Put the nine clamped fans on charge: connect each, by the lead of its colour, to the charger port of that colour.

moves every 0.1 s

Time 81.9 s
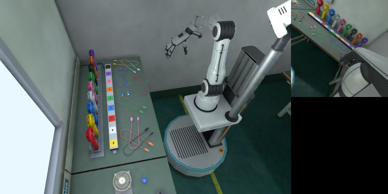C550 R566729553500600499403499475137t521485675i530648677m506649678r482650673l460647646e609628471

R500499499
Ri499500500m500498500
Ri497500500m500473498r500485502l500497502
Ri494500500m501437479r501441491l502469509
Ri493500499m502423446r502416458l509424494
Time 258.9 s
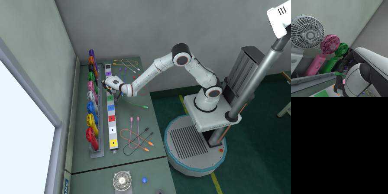C550 R424758479457585531438447558000t524553654i527580657m509564590r485561580l469559572e550649445

R492501511488514501500
R493501511488514501500
R493501511487513501500t504514493
R494502511487513501500
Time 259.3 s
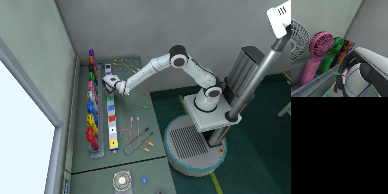C550 R420759484462590522453460579000t524553654i527580657m509564590r485561580l469559572e547653446

R494502511486512501500
R494503510486511502500
R494503511486511503500
R493506512485511502500
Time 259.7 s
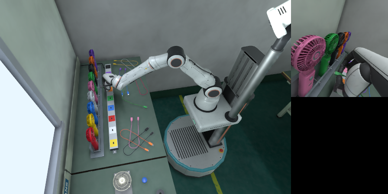C550 R417761488462592509469478593000t524553654i527580657m509564590r485561580l469559572e544656449

R492507513485511502500
R490510515488509503500
R489514515491507503500
R490517511495504501500
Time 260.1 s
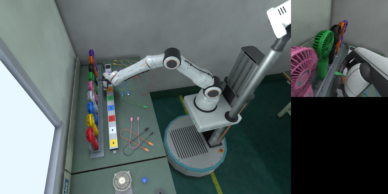C550 R412766493459591497483496598000t524553654i527580657m509564590r485561580l469559572e539662454

R492516506498502500500
R496509502
Rt503512495i501488493m500500499
Rt503507498i501492496l500500499
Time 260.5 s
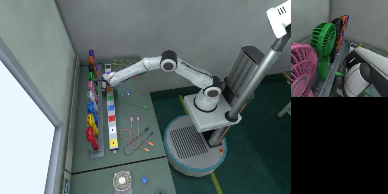C550 R409771495460591496485498599000t524553654i526580657m509564589r485561580l469559572e536667455

Rt503506498i501494497
Ri501494497
Rl501500500
R501499500t501506497
